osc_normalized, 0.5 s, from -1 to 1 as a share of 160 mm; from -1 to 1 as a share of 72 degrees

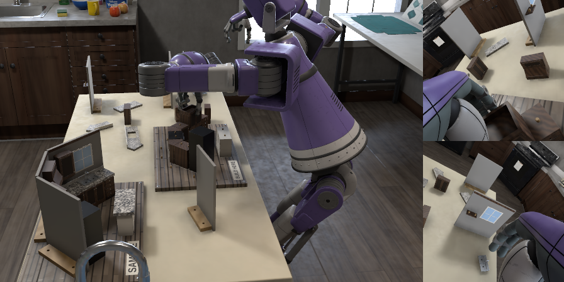R 346 -426 287, 0 0 -100, 99 17 0, 63, tips 15 7 124, 23 86 125, 6 85 125, -10 40 66. L 388 -20 123, 1 -1 -100, -96 28 -1, 42, tips 16 -17 125, 24 -73 126, 7 -73 125, -10 -43 55. Base. Camera -288 1519 831, 32 -84 -44, -93 -36 1

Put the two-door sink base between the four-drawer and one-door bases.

[0.000, 0.000, 0.000, 0.000, 0.000, 0.000, -0.32, 0.000, 0.000, 0.000, 0.000, 0.000, 0.000, 0.000, 0.000, 0.000, 0.000, 0.000, 0.000, 0.000, -0.001, -0.075, 0.000, 0.000, 0.000, 0.44, 0.000, 0.000, 0.000, 0.000, 0.000, 0.000, 0.000, 0.000, 0.000, 0.000, 0.000, 0.000, 0.000, 0.000, 0.000]
